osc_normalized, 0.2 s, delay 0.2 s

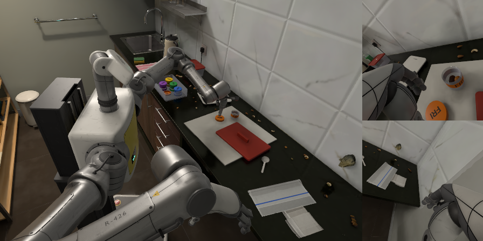R 402 -379 316, 0 0 -100, 100 0 0, 104, tips 9 -10 133, 25 112 135, 6 113 135, -11 113 131. L 565 437 75, 1 2 -100, -25 -97 -2, 62, tips 12 -12 134, 26 -90 136, 7 -90 136, -11 -43 71. Base. Camera 291 -676 855, 3 79 -61, 100 0 4

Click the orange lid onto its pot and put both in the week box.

[0.000, 0.000, 0.000, 0.000, 0.000, 0.000, -1.00, 0.000, 0.000, 0.000, 0.000, 0.000, 0.000, 0.000, 0.000, 0.000, 0.000, 0.000, 0.000, 0.000, -0.004, -0.130, 0.000, 0.000, 0.000, -0.21, 0.000, 0.000, 0.000, 0.000, 0.000, 0.000, 0.000, 0.000, 0.000, 0.000, 0.000, 0.000, 0.000, 0.000, 0.000]
